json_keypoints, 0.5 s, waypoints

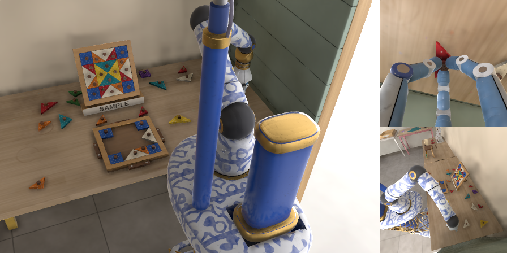R 472 -258 62, 0 2 -100, 99 -17 0, 8, tips 0 -11 146, 11 6 146, -11 6 146. Base. Camera -702 492 1107, 68 -31 -67, -38 -92 4
{"arm": {"points": [471.8, -259.6, 181.6, 457.8, -255.3, 61.6, 485.6, -260.1, 61.5], "thumb": [0.0, -11.4, 146.1], "index": [10.6, 6.1, 146.4], "middle": [-11.0, 6.3, 146.0]}, "base": [0.0, 0.0, 0.000]}

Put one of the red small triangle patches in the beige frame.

{"arm": {"points": [447.0, -136.1, 191.1, 436.9, -139.5, 71.2, 455.2, -131.5, 71.1], "thumb": [0.0, -1.6, 141.3], "index": [-2.4, -1.0, 138.9], "middle": [0.9, -0.6, 139.2]}}
